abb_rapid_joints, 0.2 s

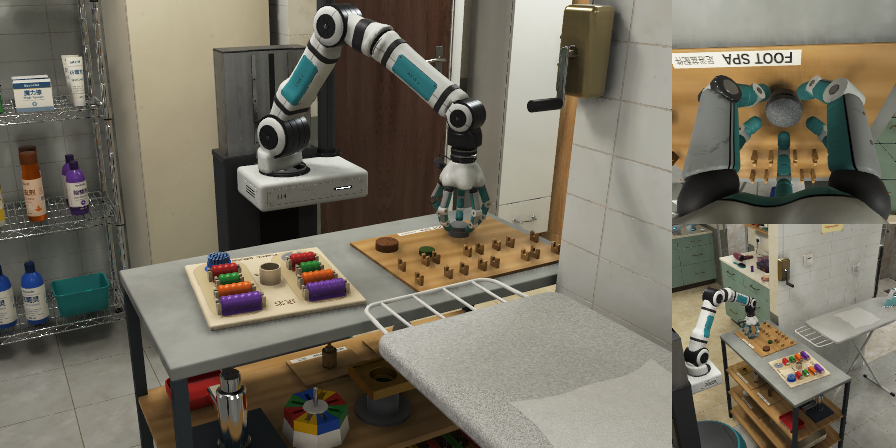R joints -26 27 95 0 58 -10, 562 245 41, -1 0 -100, 81 58 -1, 61, tips 0 -38 146, 37 -12 147, 23 31 146, -23 31 146, -37 -12 146. Torso joints 529. Base. Camera 1829 -682 598, -85 40 -34, 43 90 0
MoveAbsJ [-25.9,26.8,95.0,0.2,58.4,-9.9], vmax, fine, tool0;
g_MoveTo 61.1;
Set_thumb [0.0,-38.4,146.1];
Set_index [36.6,-12.3,146.7];
Set_middle [22.6,31.4,146.2];
Set_ring [-22.7,31.2,146.3];
Set_little [-36.8,-11.9,146.5];
Set_torso [528.8];
Set_base [0.0,0.0,0.0];

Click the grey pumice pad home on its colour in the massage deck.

MoveAbsJ [-25.8,27.2,95.4,0.2,57.5,-9.9], vmax, fine, tool0;
g_MoveTo 61.4;
Set_thumb [0.0,-38.5,146.0];
Set_index [36.3,-12.0,146.7];
Set_middle [22.4,31.1,146.1];
Set_ring [-22.5,30.9,146.3];
Set_little [-36.6,-12.1,146.4];
Set_base [0.1,-0.1,0.0];
